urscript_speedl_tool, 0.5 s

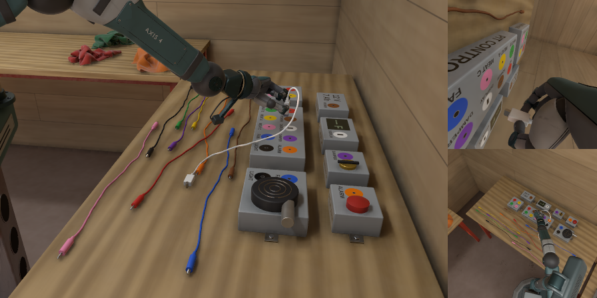R 165 370 936, 87 46 -14, 22 -12 97, 5, tips 18 33 106, 19 61 108, 6 45 63. Base. Camera 481, 0 46 89, 100 0 0

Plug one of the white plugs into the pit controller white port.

speedl(in_tool([0.002, 0.023, 0.026, 0.00, 0.00, 0.00]), a=5)
rq_move(255)
set_thumb([0.000, 0.000, 0.000])
set_index([0.000, 0.000, 0.000])
set_middle([0.000, 0.000, 0.000])
set_base([0.000, 0.000, 0.000])
